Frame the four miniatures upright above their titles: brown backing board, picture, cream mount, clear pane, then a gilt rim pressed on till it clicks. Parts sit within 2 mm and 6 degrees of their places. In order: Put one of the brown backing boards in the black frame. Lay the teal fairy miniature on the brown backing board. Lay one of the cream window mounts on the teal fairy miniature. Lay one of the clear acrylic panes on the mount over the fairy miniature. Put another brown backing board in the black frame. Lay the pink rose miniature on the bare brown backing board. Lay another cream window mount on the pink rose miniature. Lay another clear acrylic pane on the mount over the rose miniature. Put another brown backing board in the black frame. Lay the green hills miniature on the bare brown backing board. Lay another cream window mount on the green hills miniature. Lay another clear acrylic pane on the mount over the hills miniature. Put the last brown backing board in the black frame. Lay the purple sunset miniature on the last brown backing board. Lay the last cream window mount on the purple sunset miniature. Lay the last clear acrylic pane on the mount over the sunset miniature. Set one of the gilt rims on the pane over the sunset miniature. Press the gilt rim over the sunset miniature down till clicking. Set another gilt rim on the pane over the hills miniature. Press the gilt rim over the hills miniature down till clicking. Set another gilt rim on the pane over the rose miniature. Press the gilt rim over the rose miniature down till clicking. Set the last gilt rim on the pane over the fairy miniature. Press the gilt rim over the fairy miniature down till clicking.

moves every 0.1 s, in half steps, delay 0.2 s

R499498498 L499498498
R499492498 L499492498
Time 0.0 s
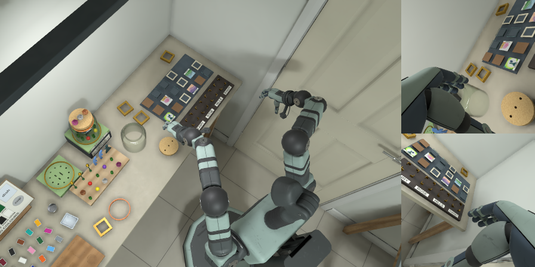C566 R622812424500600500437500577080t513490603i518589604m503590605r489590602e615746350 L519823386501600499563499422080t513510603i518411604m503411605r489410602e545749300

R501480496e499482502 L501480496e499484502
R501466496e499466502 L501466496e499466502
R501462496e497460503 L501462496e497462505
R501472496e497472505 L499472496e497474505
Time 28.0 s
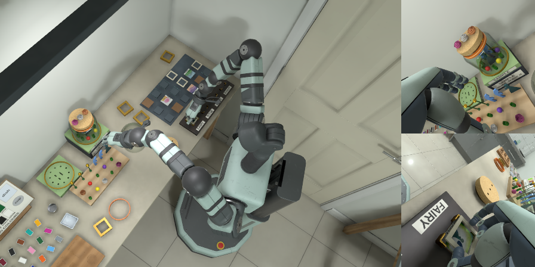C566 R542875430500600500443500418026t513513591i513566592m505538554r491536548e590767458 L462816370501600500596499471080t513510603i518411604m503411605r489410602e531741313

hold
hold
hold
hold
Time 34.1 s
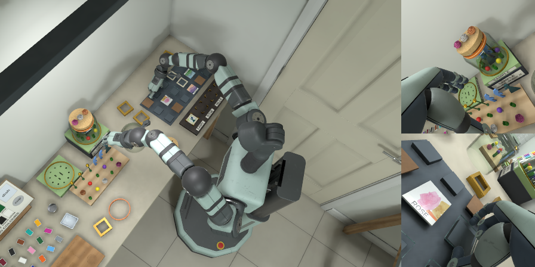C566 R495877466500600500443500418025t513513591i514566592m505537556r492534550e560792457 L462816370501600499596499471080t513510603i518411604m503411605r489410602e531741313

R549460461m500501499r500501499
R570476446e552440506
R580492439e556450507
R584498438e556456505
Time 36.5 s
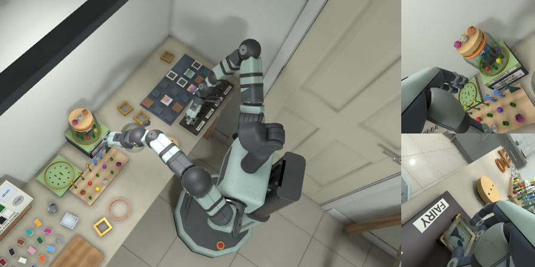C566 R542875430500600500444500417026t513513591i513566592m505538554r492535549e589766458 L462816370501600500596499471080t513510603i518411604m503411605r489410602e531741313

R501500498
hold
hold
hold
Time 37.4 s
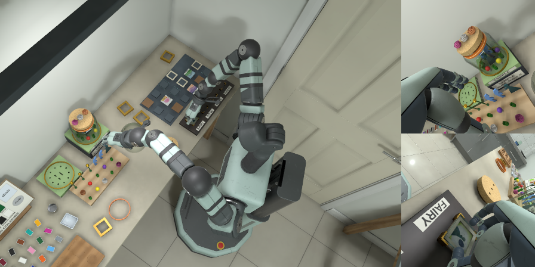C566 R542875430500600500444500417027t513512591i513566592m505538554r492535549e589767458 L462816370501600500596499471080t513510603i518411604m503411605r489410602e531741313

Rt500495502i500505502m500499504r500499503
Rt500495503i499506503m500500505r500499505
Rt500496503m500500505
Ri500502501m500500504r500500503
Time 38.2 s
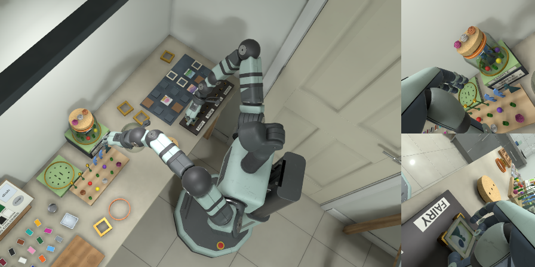C566 R542875430500600500444500417036t513506594i513573595m505536562r492534555e589766458 L462816370501600500596499471080t513510603i518411604m503411605r489410602e531741313

R456476515e487498498
R432484524e470512503
R415492531
R408498533
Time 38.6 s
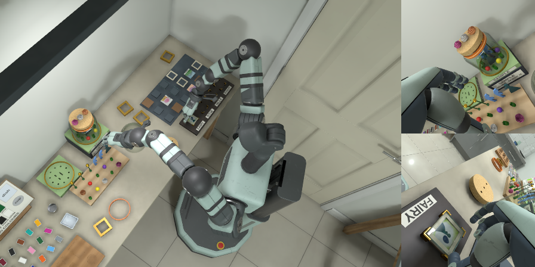C566 R534870433500600500444500417036t513506594i513573595m505536562r492534555e587765457 L462816370501600500596499471080t513510603i518411604m503411605r489410602e531741313

R405498532
R407498531500502500500
R407498531
R407498531
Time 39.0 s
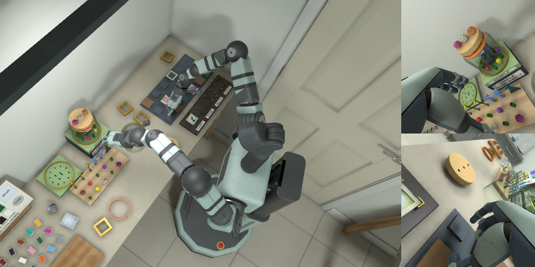C566 R514870441501600500444500417036t513506594i513573595m505536562r492534555e573771457 L462816370501600499596499471080t513510603i518411604m503411605r489410602e531741313

R406498534
R411500532
R419504528
R442508521
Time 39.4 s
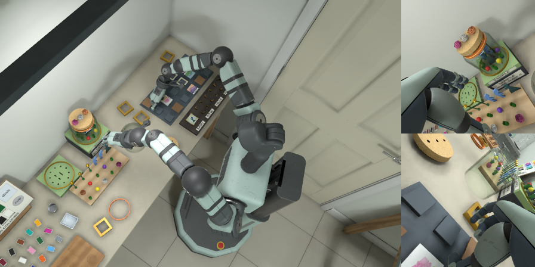C566 R494871448501600500444500417036t513506594i513573595m505536562r492534555e560780454 L462816370501600500596499471080t513510603i518411604m503411605r489410602e531741313

R470514511
R490512503
hold
R501500498
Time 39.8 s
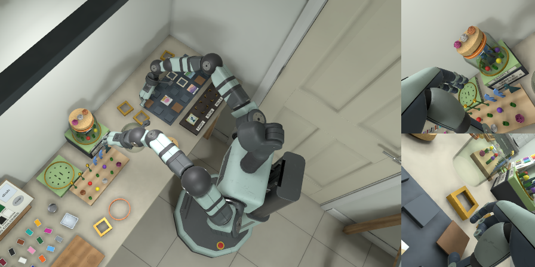C566 R485873451501600500444500417036t513506594i513573595m505536562r492534555e554787452 L462816370501600499596499471080t513510603i518411604m503411605r489410602e531741313

hold
hold
R501506498
R501516498501502502500
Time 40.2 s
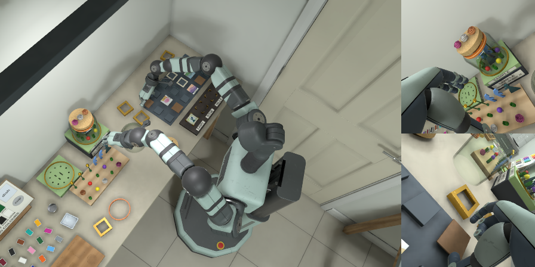C566 R485874451500600500444500417036t513506594i513573595m505536562r492534555e554787452 L462816370501600500596499471080t513510603i518411604m503411605r489410602e531741313

R503522497
R504520499
R502512499
hold
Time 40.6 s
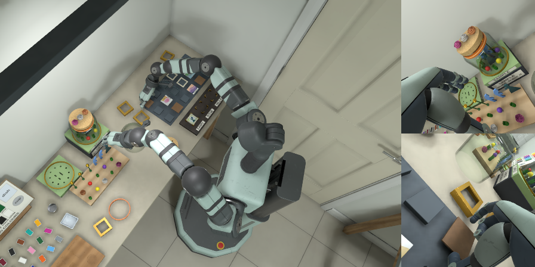C566 R485878451500600500443500418036t513506594i513573595m505536562r492534555e553790453 L462816370501600500596499471080t513510603i518411604m503411605r489410602e531741313

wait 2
Rt500503497i500496497
Rt500504497i500495497
Rt500504497i500495498
Rt500504498i500496499
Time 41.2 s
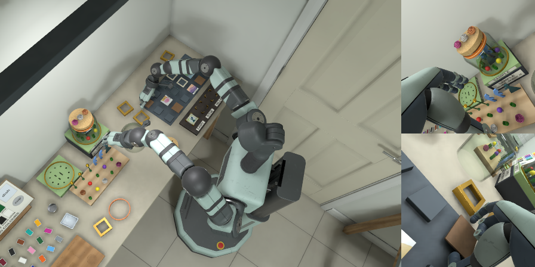C566 R485879452499600500443500418033t513508593i513570593m505536562r492534555e553791453 L462816370501600500596499471080t513510603i518411604m503411605r489410602e531741313

Rt500503499i500496500
Rt501505500i501495500
Rt500501500i500499500
Rt500503500i500498499
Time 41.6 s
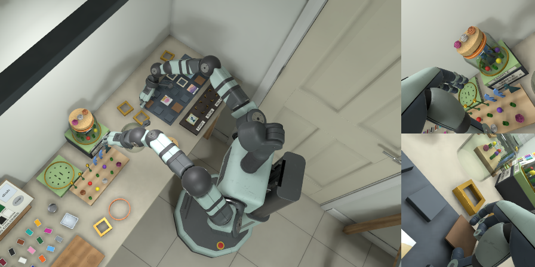C566 R485878452499600500443500418026t513512591i513565592m505536562r492534555e553791453 L462816370501600500596499471080t513510603i518411604m503411605r489410602e531741313

Rt500504499i501496498m500500497r500500497
hold
Rt500504499i501495499
Rm500500497r500500498
Rr500500498
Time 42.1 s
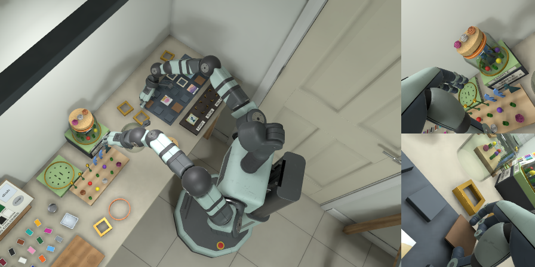C566 R485878452500600500443500418025t513513591i514566591m505536559r492534552e553791453 L462816370501600500596499471080t513510603i518411604m503411605r489410602e531741313

hold
Rm500500498r500501498
R501490496
R501478496
R518464497m500501498r500501499
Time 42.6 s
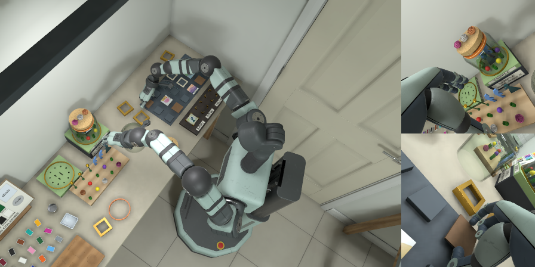C566 R485878452500600500443500418025t513513591i514566592m505536556r492534550e553790452 L462816370501600500596499471080t513510603i518411604m503411605r489410602e531741313

R549458496
R580464495e561446522
R603480495
R615494494
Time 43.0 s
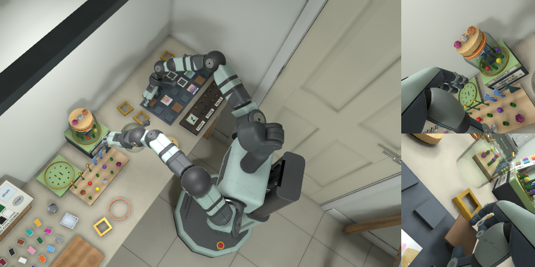C566 R494871451499600500443500418026t513513591i514566592m505537554r492535549e561780455 L461816370501600500596499471080t513510603i518411604m503411605r489410602e531741313

R617498493501502498500
R615498494
R612498492
R614498492500500500500
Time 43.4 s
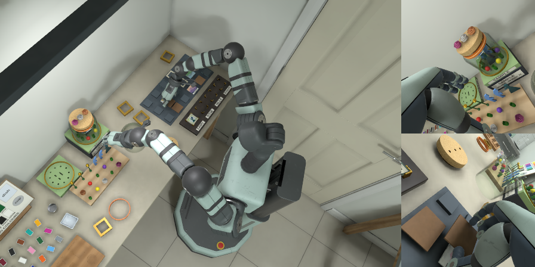C566 R518870450500600501442500419026t513513591i514566592m505537554r492535549e578771458 L462816370501600499596499471080t513510603i518411604m503411605r489410602e531741313

R616498491
R612500492e546466487
R605502494e510462476
R582506497e488472481
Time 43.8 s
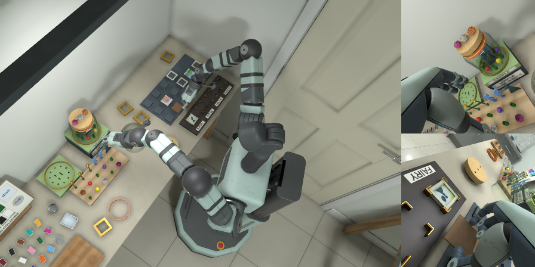C566 R542871449499600500442500419026t513513591i514566592m505537554r492535549e593764457 L462816370501600500596499471080t513510603i518411604m503411605r489410602e531741313

R551512497e481492493
R524514497e486504502
Re493506504
hold
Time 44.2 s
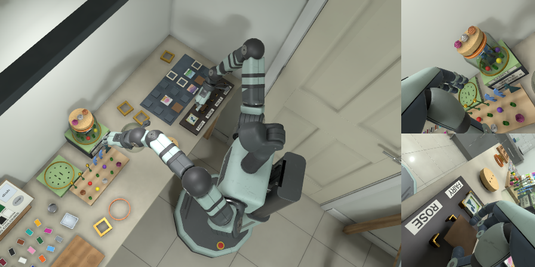C566 R554873448499600501442500419026t513513591i514566592m505537554r492535549e590761455 L461816370501600500596499471080t513510603i518411604m503411605r489410602e531741313

hold
R501498498
R502500499
R502504499499500498500
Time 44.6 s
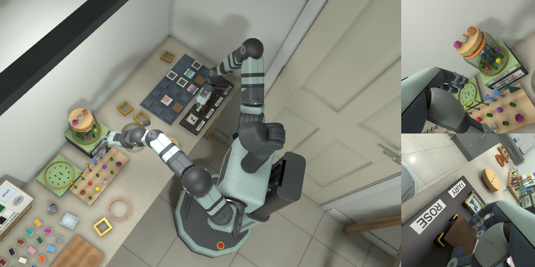C566 R554873448500600501442500419026t513513591i514566592m505537554r492535549e590761455 L462816370501600500596499471080t513510603i518411604m503411605r489410602e531741313

R502506499
R501508498
R501508498
R501508498
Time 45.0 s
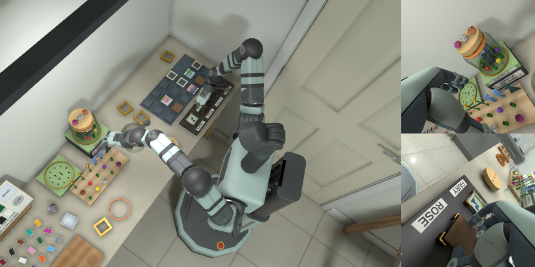C566 R554875449501600500442500419026t513513591i514566592m505537554r492535549e590762456 L462816370501600500596499471080t513510603i518411604m503411605r489410602e531741313

R501508498
R499510498
R500508500
hold
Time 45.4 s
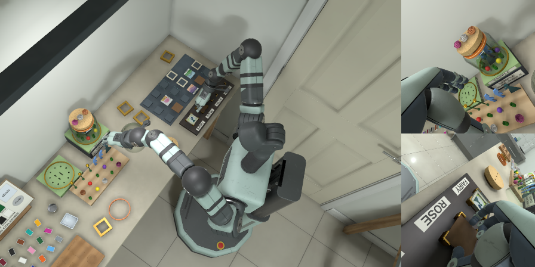C566 R554877448501600500442500419026t513513591i514566592m505537554r492535549e589764457 L462816370501600500596499471080t513510603i518411604m503411605r489410602e531741313

hold
hold
R501496498t500502500i500497500
Rt501500500i500499500
R501496498t500499500i500501500
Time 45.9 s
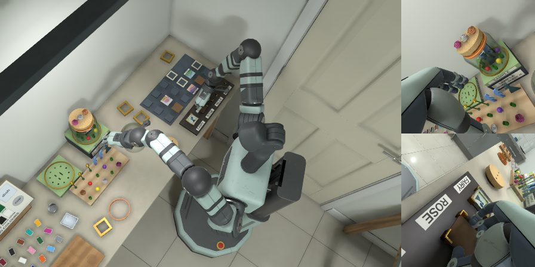C566 R554877449501600500442501419026t513513591i514566592m505537554r492535549e589765457 L462816370501600500596499471080t513510603i518411604m503411605r489410602e531741313

R501494498t499499500
R501494498t499498500i500502500
R501492498t499496502i499505502m500499504r500499503
R501482498t500494503i499506503m500500505r500499504
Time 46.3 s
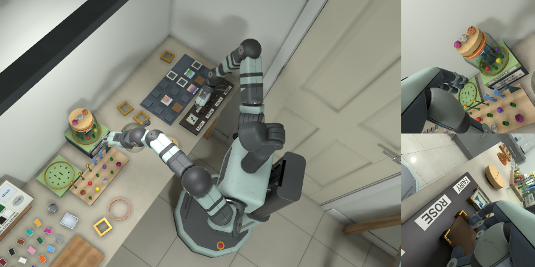C566 R554877449501600500442501419027t513512591i514567592m505537554r492535549e589764457 L462816370501600500596499471080t513510603i518411604m503411605r489410602e531741313

R498472499500496500500m500500505r500499505e490482486
R485472500498484501500m500500505r500499504e468484482
R475478501498474501500e456494486
R466486504500466500500e454504493
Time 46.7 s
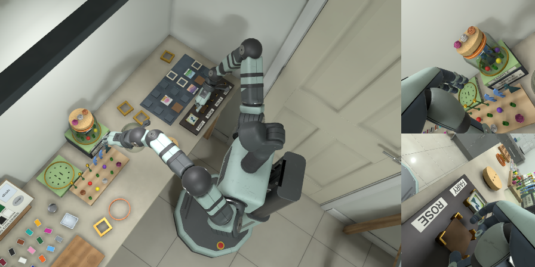C566 R554873449501600500444500417036t513506594i513572595m505537559r492534553e586761454 L462816370501600500596499471080t513510603i518411604m503411605r489410602e531741313

R462494505501462502500r500500501
R462498505501460502500
R464498504500460500500
R463498502500462500500
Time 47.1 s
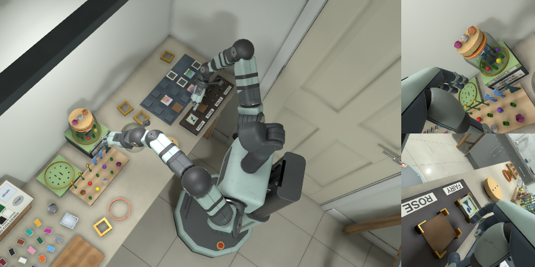C566 R546871450500600500467500406036t513506594i513573595m505537562r492534555e577762453 L461816370501600500596499471080t513510603i518411604m503411605r489410602e531741313

R461498503500462500500
R462498505500460500500
R462498505500460500500
R464498504501462502500
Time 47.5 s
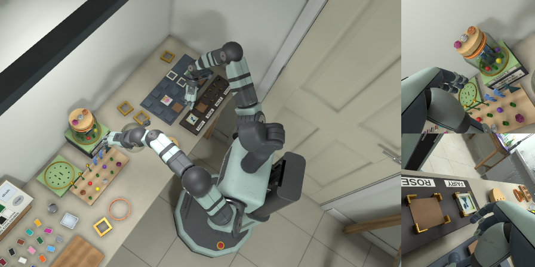C566 R538870451501600500495500400036t513506594i513573595m505537562r492534556e566766450 L462816370501600500596499471080t513510603i518411604m503411605r489410602e531741313

R464498504501462502500
R464500504500462500500
R461500503500462500500
R461498503500462500500
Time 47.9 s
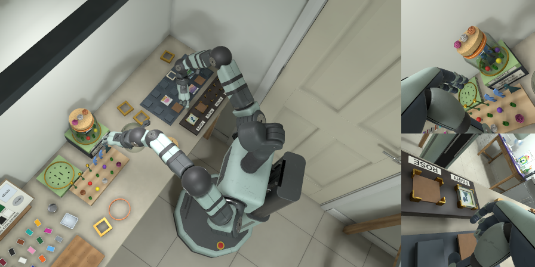C566 R530870453500600500524500403036t513506594i513573595m505537562r492534556e556771447 L462816370501600500596499471080t513510603i518411604m503411605r489410602e531741313

R462498505500460500500
R464498504501460502500
R464498504501462502500
R464498504500462500500
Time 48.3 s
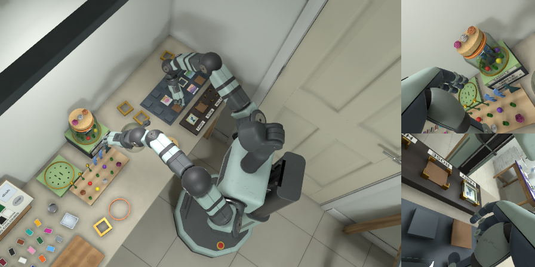C566 R521871454501600500551499414036t513506594i513573595m505537562r492534556e547777443 L462816370501600500596499471080t513510603i518411604m503411605r489410602e531741313

R464500504500462500500
R466502504500464500500
R470504503501468502500
R480510502501478502500
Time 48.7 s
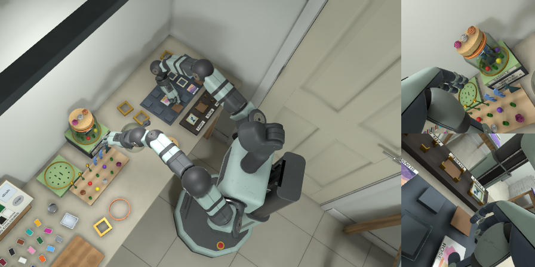C566 R513871456500600500573499432036t513506594i513573595m505537562r492534556e541784439 L462816370501600500596499471080t513510603i518411604m503411605r489410602e531741313

R491514498500488500500
R499510498
hold
hold
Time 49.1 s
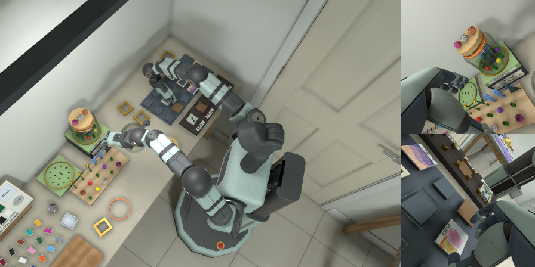C566 R509873456501600499582499443036t513506594i513573595m505537562r492534556e538789438 L462816370501600500596499471080t513510603i518411604m503411605r489410602e531741313

R501498498
hold
R503500497
R504508499
R506516498502498501500
R506520498
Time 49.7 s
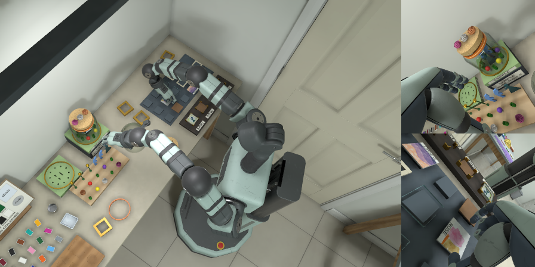C566 R509874456501600500582499443036t513506594i513573595m505537562r492534556e538790438 L462816370501600500596499471080t513510603i518411604m503411605r489410602e531741313

R503520497
R501512498
hold
R503498497
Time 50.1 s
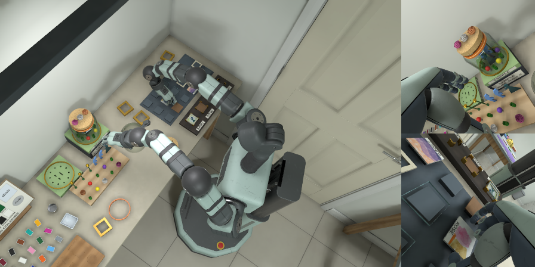C566 R509878457500600500583500444036t513506594i513573595m505537562r492534556e538792437 L462816370501600500596499471080t513510603i518411604m503411605r489410602e531741313

hold
Rt500502499i500498498
Rt500505497i500495497
hold
Rt500505498i500496499
Ri500497499
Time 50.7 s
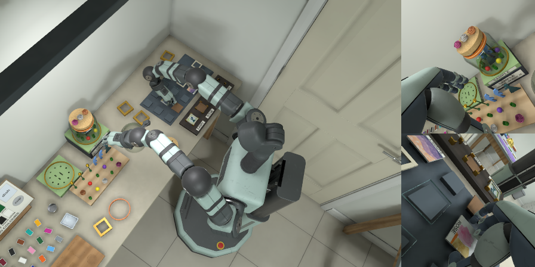C566 R509878457500600501582500443031t513509592i513569592m505537562r492534556e538792437 L462816370501600500596499471080t513510603i518411604m503411605r489410602e531741313

Rt501505499i501495499
Rt501505500i501495500
Rt500501500i500499500
Rt499503499i500496499m500500498r500500498
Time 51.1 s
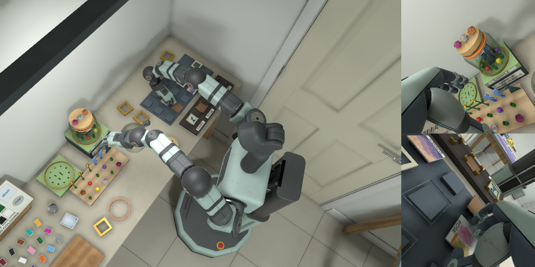C566 R509878457500600501582500443026t513513591i513566591m505537562r492534556e538792437 L462816370501600500596499471080t513510603i518411604m503411605r489410602e531741313

Rt499504499m500500497
Rt500505499r500500497
Rm500500497
Rr500500498
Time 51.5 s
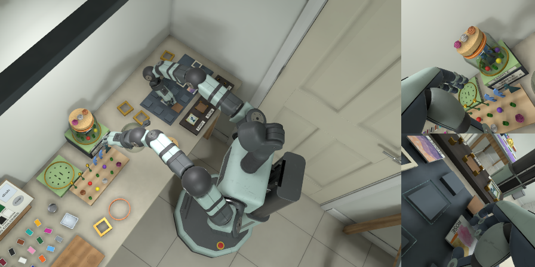C566 R509878457500600500582500443026t513513591i513566591m505537559r492534553e538792437 L462816370501600500596499471080t513510603i518411604m503411605r489410602e531741313

Rm500500497r500500498
hold
R501496498m500500498r500500498
R501486498
R503472497501502502500
R515462496501512502500m500501499r500501499
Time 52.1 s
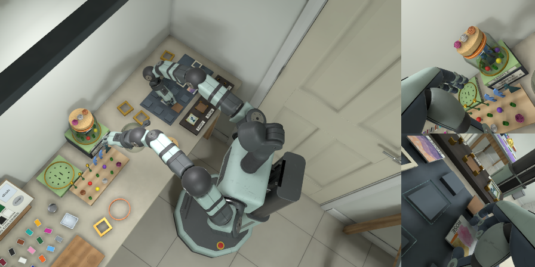C566 R509878457500600500582500443026t513513591i513566592m505537555r492534550e538792437 L462816370501600500596499471080t513510603i518411604m503411605r489410602e531741313

R527462492500524500500
R536474489500534500500
R541486490500538500500
R541494490500538500500r500501499
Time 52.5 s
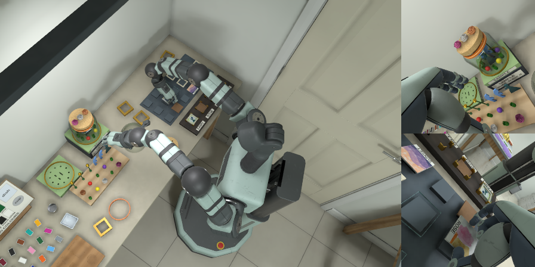C566 R513871456499600501575501434026t513513591i513566592m505538554r492535549e542782439 L462816370501600500596499471080t513510603i518411604m503411605r489410602e531741313

R541496490499538498500
R541498490499540498500
R541498490500540500500
R541498490500538500500e542472521
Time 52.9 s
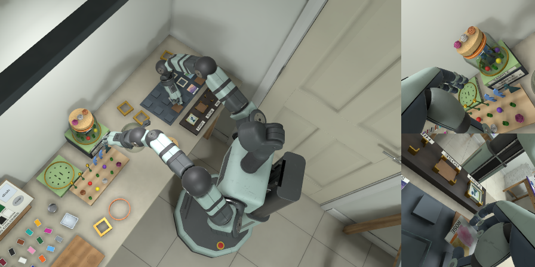C566 R521870454500600500553500415026t513513591i513566592m505538554r492536548e548775443 L462816370501600500596499471080t513510603i518411604m503411605r489410602e531741313

R541498490500538500500
R539498491500538500500
R540498493502540499500
R541498490502540499500
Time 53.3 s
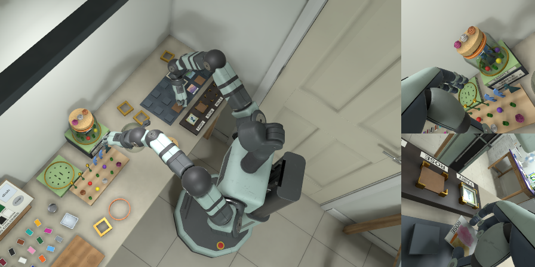C566 R530871453500600500527500404026t513513591i513566592m505538554r492536548e557769447 L462816370501600500596499471080t513510603i518411604m503411605r489410602e531741313

R541498490500538500500
R541496490500538500500
R541496490500538500500
R541498490500538500500
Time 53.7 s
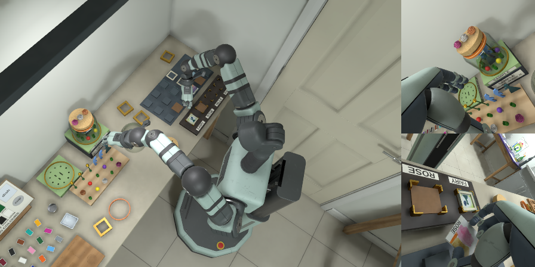C566 R538871451500600500498500400026t513513591i513566592m505538554r492536548e567765450 L462816370501600500596499471080t513510603i518411604m503411605r489410602e531741313

R541498490500538500500
R541498492500540500500
R539500491502540499500
R537502491500536500500
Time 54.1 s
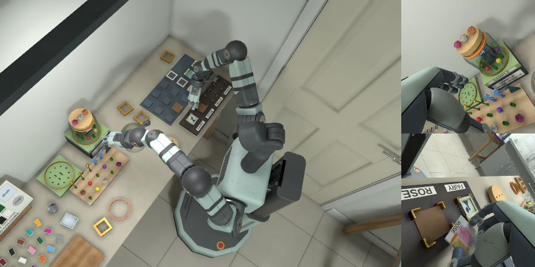C566 R546870450500600500470500405026t513513591i513566592m505538554r492536548e578761452 L462816370501600500596499471080t513510603i518411604m503411605r489410602e531741313

R533504492500532500500
R525508493500522500500
R513512496500512500500
R506508498
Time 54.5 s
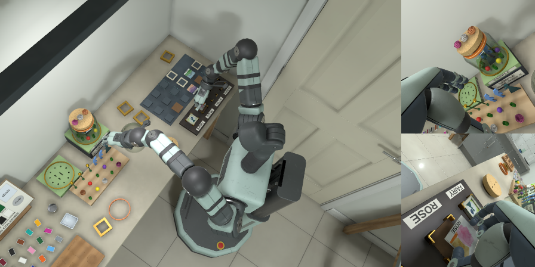C566 R554871448500600500446500416026t513513591i513566592m505538554r492536548e585760453 L462816370501600500596499471080t513510603i518411604m503411605r489410602e531741313

hold
hold
hold
R501502496
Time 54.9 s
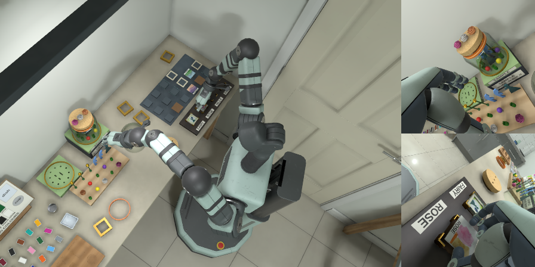C566 R555873448500600500443500418026t513513591i513566592m505538554r492536548e585761454 L462816370501600499596499471080t513510603i518411604m503411605r489410602e531741313

R501506496
R501510498
R502512499
R501512498
R501510498
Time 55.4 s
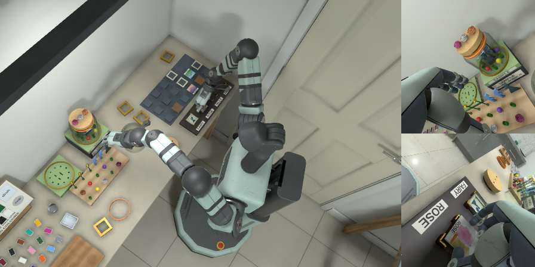C566 R555875448500600500444500417026t513513591i513566592m505538554r492536548e585762455 L462816370501600500596499471080t513510603i518411604m503411605r489410602e531741313

hold
hold
hold
Rt500502500i500498500
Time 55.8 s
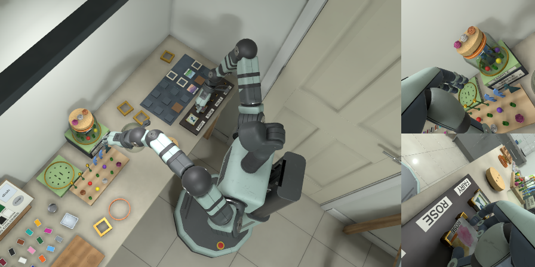C566 R555877448500600500444500417026t513513591i513566591m505538554r492536548e585764456 L462816370501600500596499471080t513510603i518411604m503411605r489410602e531741313

Rt500501500i500500501
Rt500499500i500501500
hold
Rt500498500i500502499
Rt500496502i500505502m500499504r500499503
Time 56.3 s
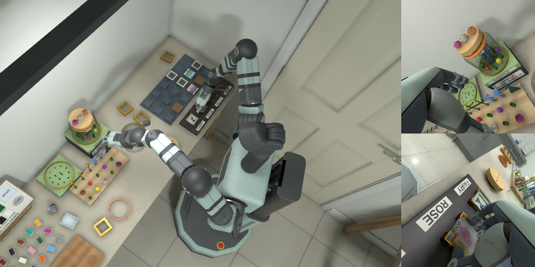C566 R555877448500600500444500417027t513512591i513566592m505538554r492536548e585764456 L462816370501600500596499471080t513510603i518411604m503411605r489410602e531741313

Rt500494503i500506503m500500505r500499505
Rm500500505
Rm500500504r500499504
Rm500499503
